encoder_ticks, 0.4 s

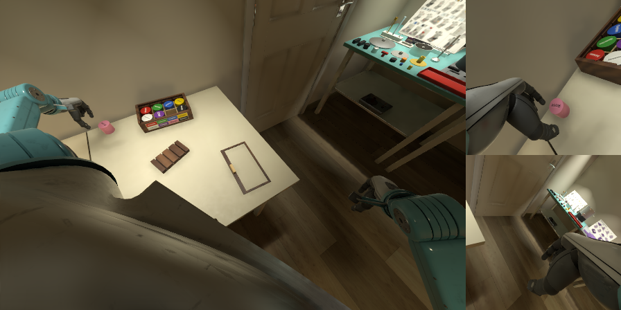R joints 23 33 -33 126 11 -93 48, 445 -200 142, 1 0 -100, 99 -10 1, 33, tips 16 14 124, 15 79 125, 6 44 74. L joints -21 55 53 58 61 -53 -12, 228 807 118, 1 0 -100, -70 -71 0, 32, tips 15 -14 124, 15 -79 125, 7 -43 74. Torso joints 327. Base. Head 31 57. Camera 120 36 619, 46 28 -84, 52 -85 0
2309,2420,1675,3484,2173,994,2593,33,16,14,124,15,79,125,6,44,74,1809,2675,2652,2707,2746,1446,1907,32,15,-14,124,15,-79,125,7,-43,74,327,0,0,2048,2406,2699

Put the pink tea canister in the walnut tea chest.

2305,2423,1678,3492,2173,993,2595,33,16,14,124,15,79,125,6,44,74,1800,2671,2662,2717,2745,1444,1908,32,15,-14,124,15,-80,125,7,-43,74,327,46,18,2062,2406,2699
